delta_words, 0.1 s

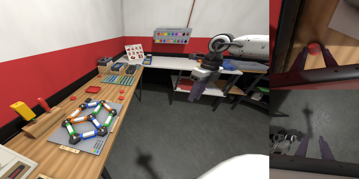R 313 304 366, 0 100 0, 93 0 37, 35. L -786 526 -286, 0 100 0, 96 0 28, 48. Base. Head -26 34. Camera 546, 0 56 83, 100 0 0

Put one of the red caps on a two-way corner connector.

L near 1 tipaway 0 close 10 B500500500
